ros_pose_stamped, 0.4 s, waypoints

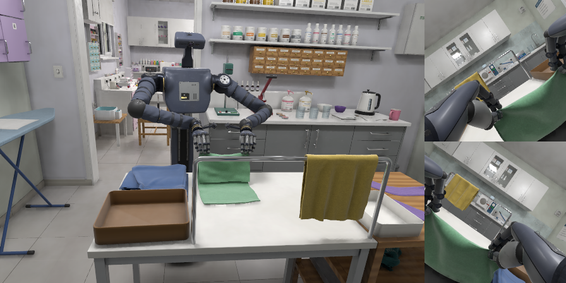R 560 -1 167, 63 3 -78, 78 -6 63, 0, tips 17 38 125, 22 53 126, 4 53 126, -13 47 122, -28 49 109. L 592 178 167, 58 -25 -77, -75 20 -63, 0, tips 15 -35 124, 21 -51 126, 5 -50 124, -13 -47 122, -27 -49 109. Base. Camera 1730 -333 614, -91 28 -31, 28 96 4
right_pose: {position: {x: 0.5603, y: -0.0011, z: 0.1670}, orientation: {x: 0.683, y: 0.650, z: 0.253, w: 0.218}}
right_gripper: {position: 0.0000}
right_thumb: {thumb_x: 0.0167, thumb_y: 0.0384, thumb_z: 0.1245}
right_index: {index_x: 0.0217, index_y: 0.0530, index_z: 0.1264}
right_middle: {middle_x: 0.0038, middle_y: 0.0535, middle_z: 0.1259}
right_ring: {ring_x: -0.0128, ring_y: 0.0473, ring_z: 0.1217}
right_little: {little_x: -0.0278, little_y: 0.0493, little_z: 0.1093}
left_pose: {position: {x: 0.5922, y: 0.1780, z: 0.1669}, orientation: {x: -0.560, y: 0.757, z: -0.289, w: 0.170}}
left_gripper: {position: 0.0001}
left_thumb: {thumb_x: 0.0155, thumb_y: -0.0352, thumb_z: 0.1243}
left_index: {index_x: 0.0212, index_y: -0.0508, index_z: 0.1258}
left_middle: {middle_x: 0.0052, middle_y: -0.0498, middle_z: 0.1245}
left_ring: {ring_x: -0.0127, ring_y: -0.0469, ring_z: 0.1215}
left_little: {little_x: -0.0271, little_y: -0.0488, little_z: 0.1091}
base: {forward: 0.0000, left: 0.0000, turn_left: 0.000}

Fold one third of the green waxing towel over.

right_pose: {position: {x: 0.5282, y: 0.0038, z: 0.1376}, orientation: {x: 0.678, y: 0.647, z: 0.261, w: 0.230}}
right_thumb: {thumb_x: 0.0190, thumb_y: 0.0691, thumb_z: 0.1098}
right_index: {index_x: 0.0189, index_y: 0.0328, index_z: 0.1174}
right_middle: {middle_x: 0.0049, middle_y: 0.0440, middle_z: 0.1210}
right_ring: {ring_x: -0.0127, ring_y: 0.0479, ring_z: 0.1215}
right_little: {little_x: -0.0278, little_y: 0.0500, little_z: 0.1093}
left_pose: {position: {x: 0.5609, y: 0.1838, z: 0.1379}, orientation: {x: -0.555, y: 0.754, z: -0.302, w: 0.179}}
left_gripper: {position: 0.0000}
left_thumb: {thumb_x: 0.0192, thumb_y: -0.0667, thumb_z: 0.1098}
left_index: {index_x: 0.0189, index_y: -0.0306, index_z: 0.1161}
left_middle: {middle_x: 0.0051, middle_y: -0.0426, middle_z: 0.1206}
left_ring: {ring_x: -0.0126, ring_y: -0.0474, ring_z: 0.1212}
left_little: {little_x: -0.0275, little_y: -0.0495, little_z: 0.1091}
base: {forward: -0.0001, left: 0.0000, turn_left: 0.000}
